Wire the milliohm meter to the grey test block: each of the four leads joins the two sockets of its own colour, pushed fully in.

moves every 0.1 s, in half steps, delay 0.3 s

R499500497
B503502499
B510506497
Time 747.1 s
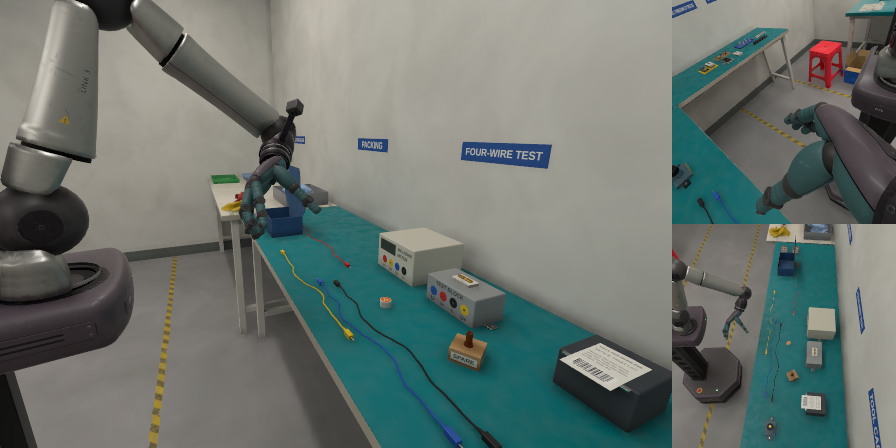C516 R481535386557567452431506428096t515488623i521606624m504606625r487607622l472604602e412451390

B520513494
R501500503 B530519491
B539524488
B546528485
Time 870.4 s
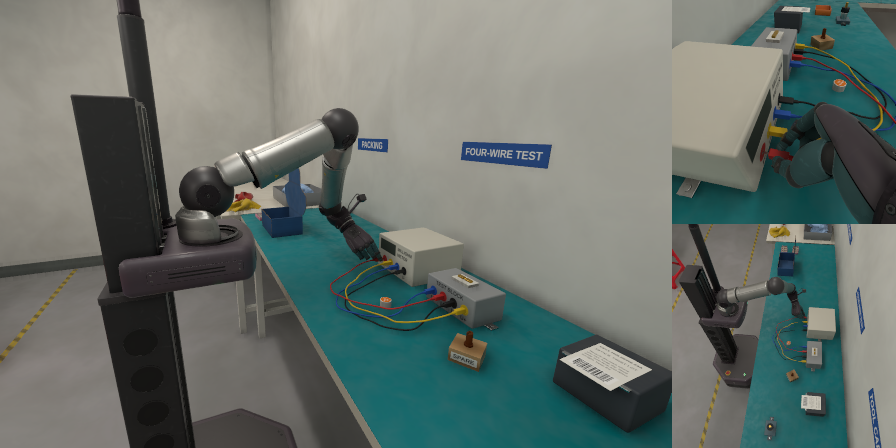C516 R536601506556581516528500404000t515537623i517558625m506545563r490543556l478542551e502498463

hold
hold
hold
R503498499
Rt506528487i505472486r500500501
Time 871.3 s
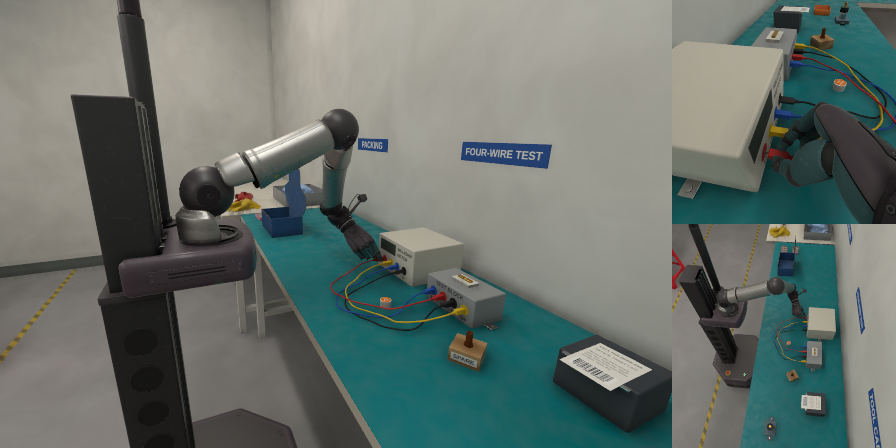C516 R536601507556581516528500404000t516537624i516558625m506545563r490543556l478542551e502498463

R512498511
R514500512503504499500
R516500513t508533482
R517500514503504499500
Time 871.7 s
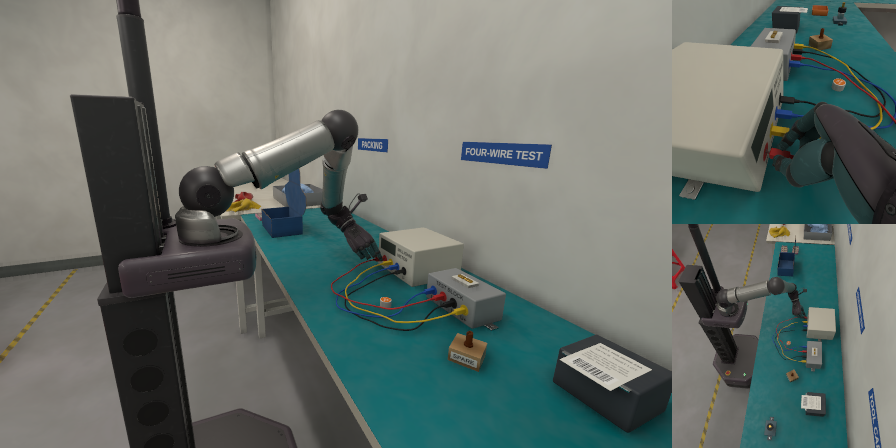C516 R536601507556581515526499403000t515539623i516559625m506545563r490543556l478542551e502499464

R518500517t506533482i508461478
R520500518501502498500
R520500518501502498500
R513500514t511529484
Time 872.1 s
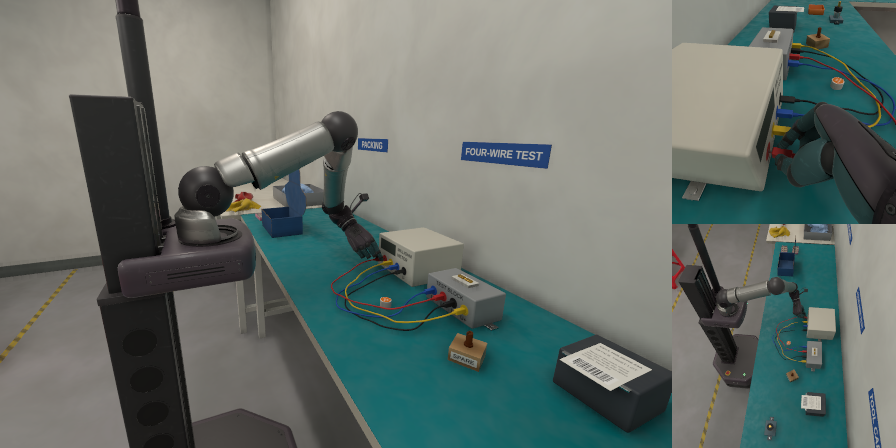C516 R537600508556581513523500403000t512541622i515561626m506545563r490543556l478542551e502500465

R508500511
R506500510
R506500510503498499500
hold
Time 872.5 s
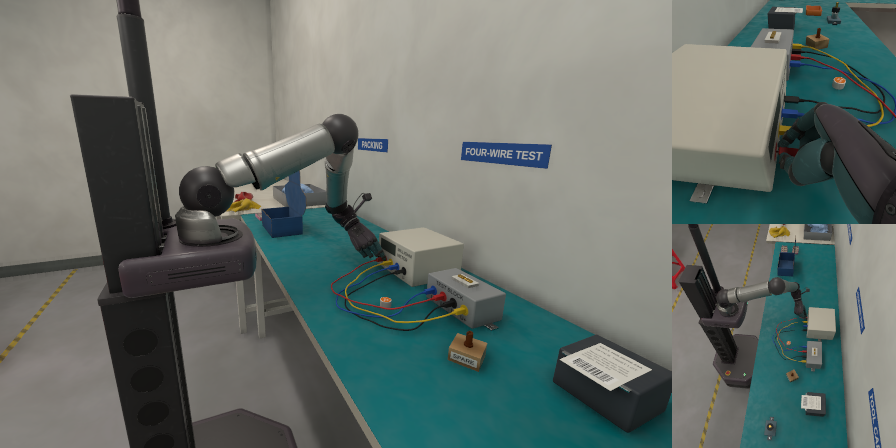C516 R539600509557581511521499402000t509545621i516564626m506545563r490543556l478542551e502501466

Rt512526485i509457476
Rt509520490i506466485
R502500508t503507498i502487497
R499500506t500499500i501501500
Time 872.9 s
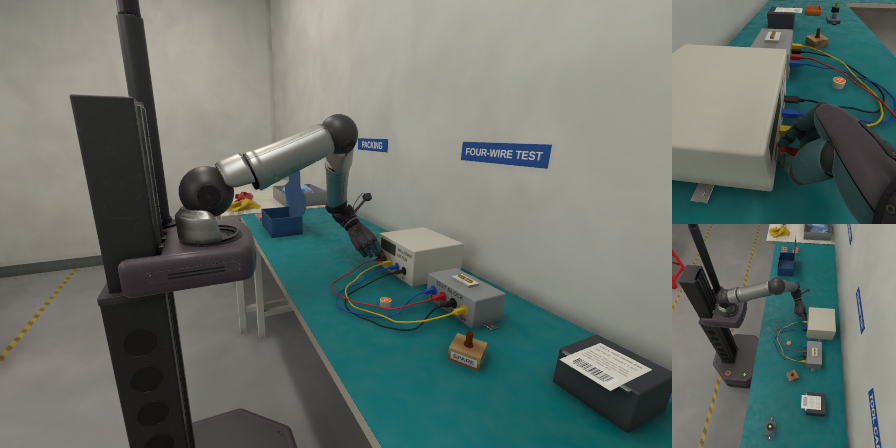C516 R539600510557581511521499402000t509545621i515564626m506545563r490543556l478542551e502501466

R495502504t500497500i500503500
R490502497t500494500i500503499
R476504478501488498500t503488502i500500498m500499505r500498504l501498503
R463506459501482498500t504489503i500497498m500499506r500499503l501497504
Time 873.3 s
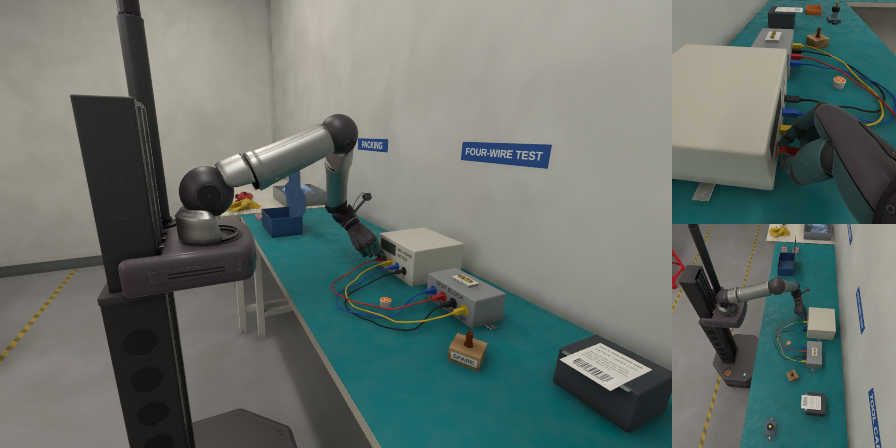C516 R539600510557581512521500402000t509545621i515568627m506545563r490543556l478542551e502501466

R457504457502482496500t505491503i500496499m500500507r500498507l500499504
R461502467501490498500i500496500m500500506r500500504l500499502
R474500481t502497501m500500505r500500504l500500502
Rr500500502
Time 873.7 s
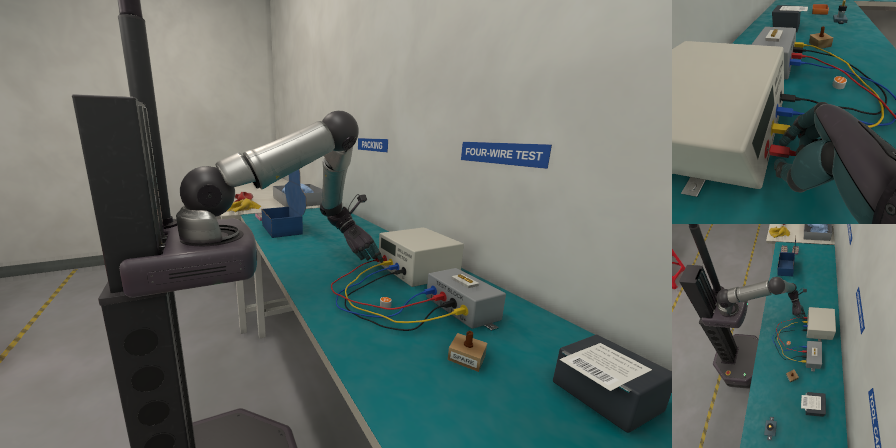C516 R535601507557581516528500404007t512534623i515568625m506544567r490542559l478540554e502499465

Rm500500502r500500502l501500502
Rt501499500r500500502
R499498497r500500502l500500502
Rr500499501l500500502
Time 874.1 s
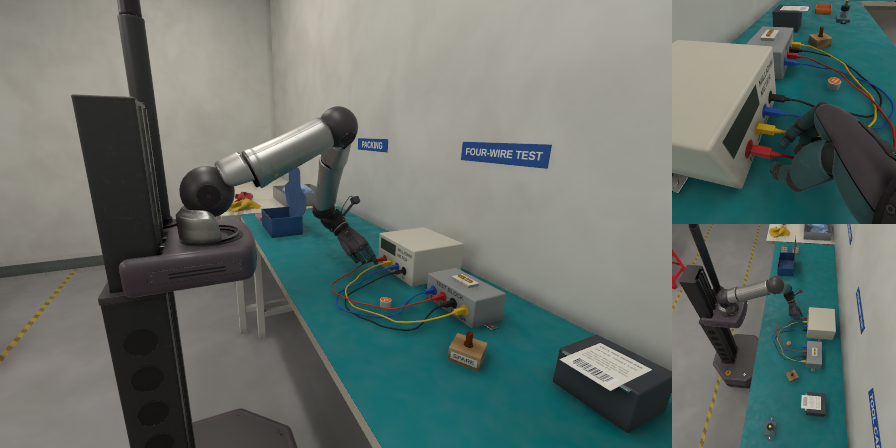C516 R531602504557580518531500405009t514530624i515565625m507544573r490541564l478540557e501497463

Rr500499501
hold
Rt500504500i500496500
hold
Rt500504500i500496500
Rt500504500i500496500
Ri501496500
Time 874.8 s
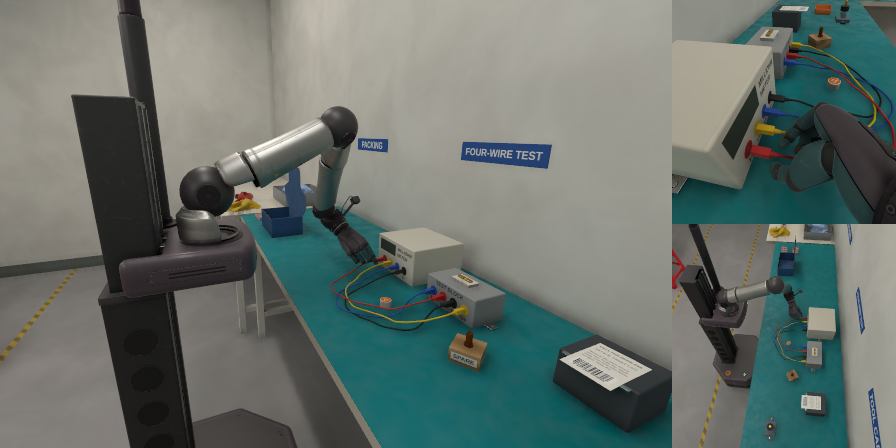C516 R531602504557580518530500405008t515531624i515563625m507544574r490540566l478540559e501497463

Rt500503500i501495500
Rt500504500i501495500
Ri500496500
Rt500504500i500495500
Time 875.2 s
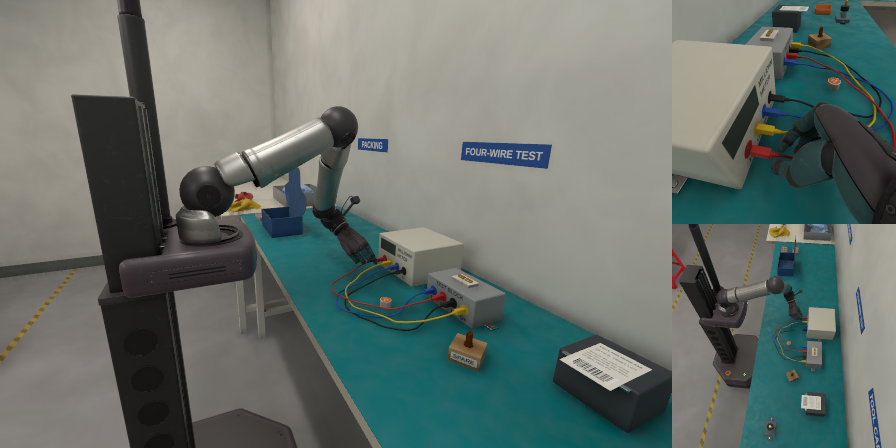C516 R531602504557580518530500405001t515535624i516558625m507544574r490540566l478540559e501497463

Rt500503499i500495499
Rt501513496i502486495m500500498r500500498l501500499
Rt502522491i504478490m500500497r500500497l501500497
R503500499t503524490i505476489
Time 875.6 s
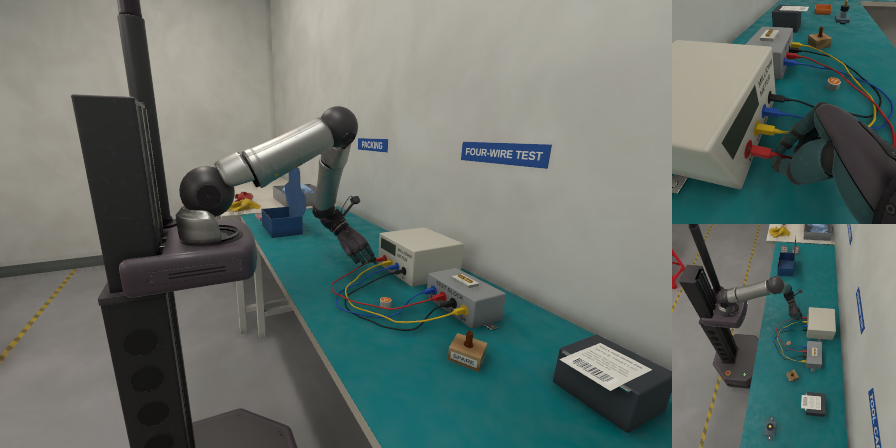C516 R531602504557580518530500405000t515537625i516555626m507544574r490540566l478540559e501497463

R505498503m500500497r500500497
R509498505m500500497r500500497l500500498
R511496508m500500497l500500498
R515496510m500500497r500500497l500501498
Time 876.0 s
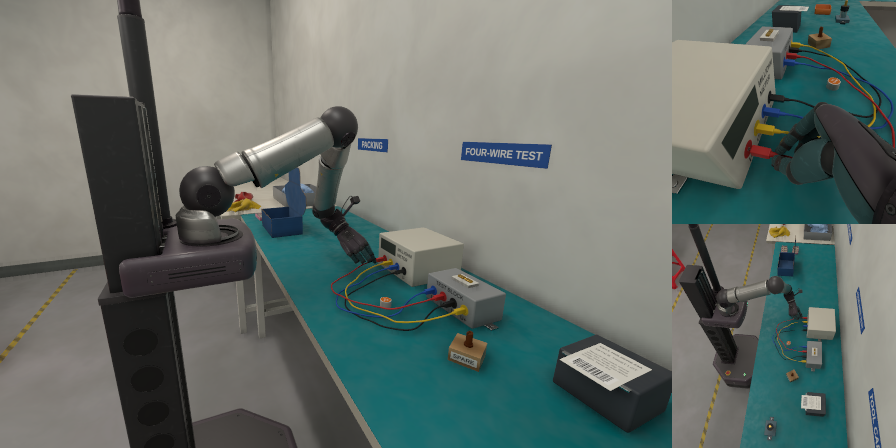C516 R531602504557580518530500405000t515539624i516554626m507544571r490540563l479540556e501497463

R518496512m500500497l501501498
R521498511m500500497r500501497l500501498
R519500510
R520500513t507521492m500500497r500501498l500501498
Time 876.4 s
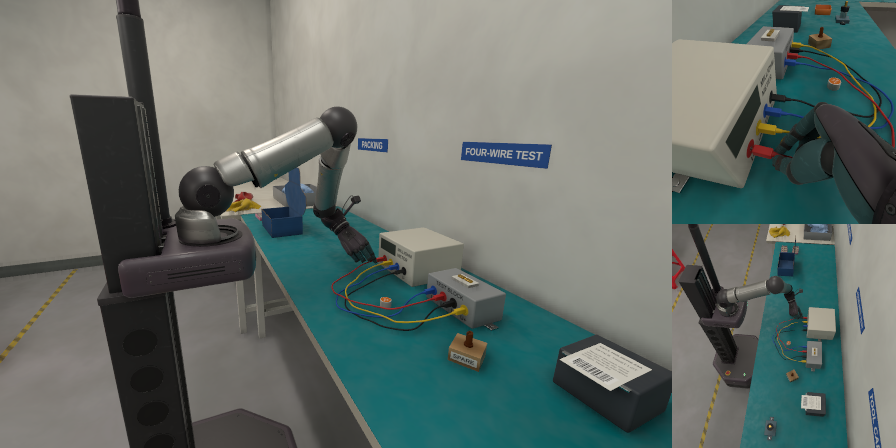C516 R532601505557581518530500405000t513540624i516554626m507544567r490540560l479540554e501497464

R522500514503500499500
R524500515
R525500516t507514495i503481492m500501500r499501499
R527500517t507509498i502487495m500501501r499501500l500500501
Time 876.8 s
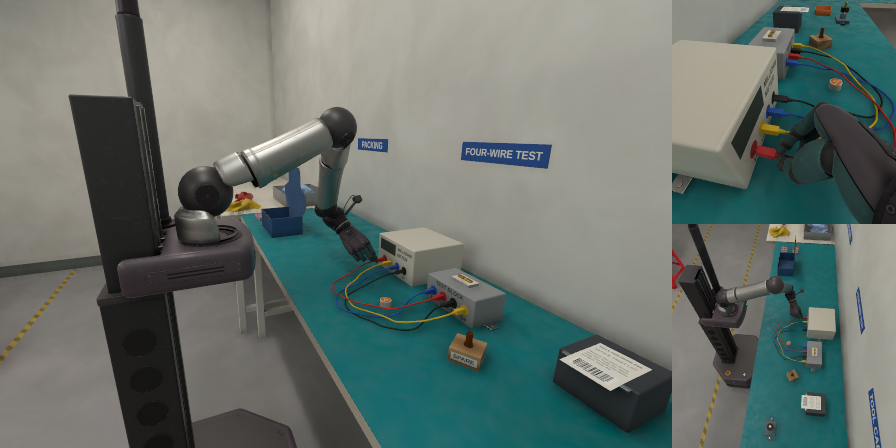C516 R532601505556581517530499405000t509541623i516555626m507544564r490541557l479541552e501498464

R525500516t506505499i500490497m500500503r500501502l500499502
R530498521m500499504r500500503l500499503
Rm500499504r500499503l501499503
Ri502487496m500500503r500499503
